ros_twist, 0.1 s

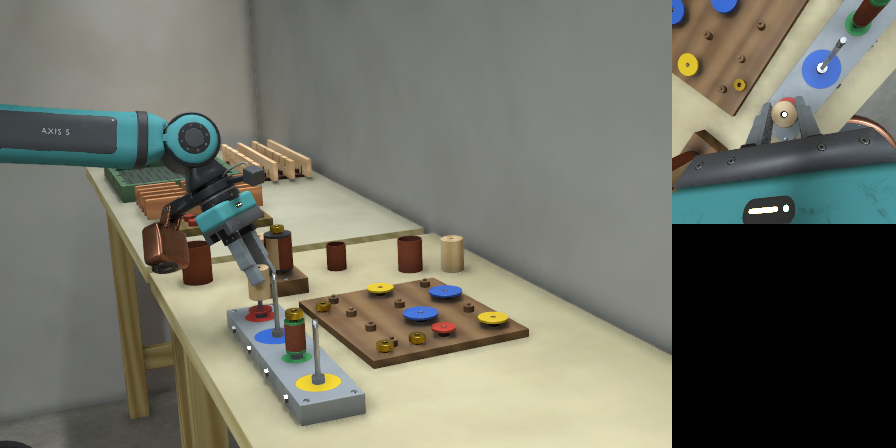R 481 -17 99, 40 -25 -88, -53 -85 0, 31. Camera 338 -1430 517, 18 95 -24, 98 -19 -5

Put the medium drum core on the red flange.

twist: {linear: {x: -0.001, y: -0.004, z: -0.026}, angular: {x: 0.00, y: 0.00, z: 0.00}}
gripper: {position: 0.000}
